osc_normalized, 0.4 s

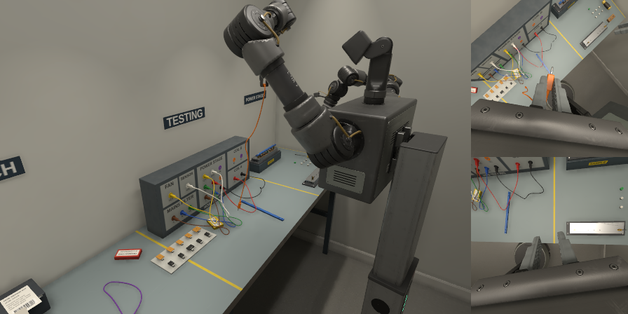R 435 -396 410, 38 20 -91, 34 -94 -6, 30. L 454 59 672, 29 -33 -90, -74 -67 0, 11. Base. Camera -231 964 807, 64 -68 -37, -73 -68 -2

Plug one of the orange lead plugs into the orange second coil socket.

[0.000, -0.002, -0.001, 0.000, 0.000, 0.000, 0.46, 0.069, -0.160, 0.006, 0.006, -0.010, 0.149, 1.00, 0.000, 0.000, 0.000]
